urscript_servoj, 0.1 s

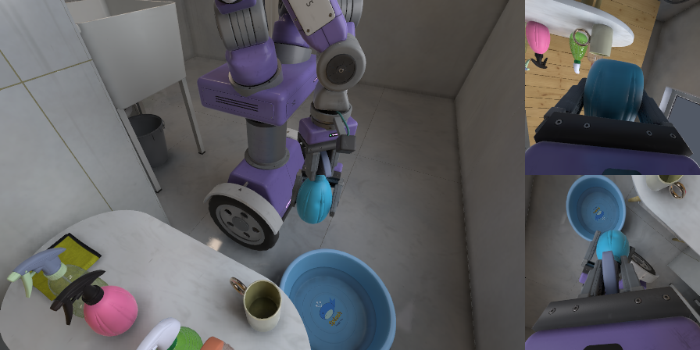R joints 56 22 30 130 -57 34 -114, 311 -345 677, 0 0 -100, -72 -69 -1, 31. L joints -54 97 -14 91 -31 -69 6, 312 -357 578, 14 -96 -26, 99 15 0, 83. Torso joints 27. Camera 393 -740 1025, -36 64 -68, 88 47 -2
servoj([0.9814, 0.3842, 0.5151, 2.2638, -0.9908, 0.5894, -1.9969]) # right
rq_move(172) # right
servoj([-0.9345, 1.6862, -0.2424, 1.5858, -0.5329, -1.1970, 0.1119]) # left
rq_move(30) # left
set_torso([0.027])

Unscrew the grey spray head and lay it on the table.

servoj([1.0875, 0.4101, 0.6443, 2.2682, -1.0628, 0.6393, -2.4052]) # right
rq_move(198) # right
servoj([-0.9358, 1.6876, -0.2434, 1.5842, -0.5324, -1.1951, 0.1112]) # left
rq_move(46) # left
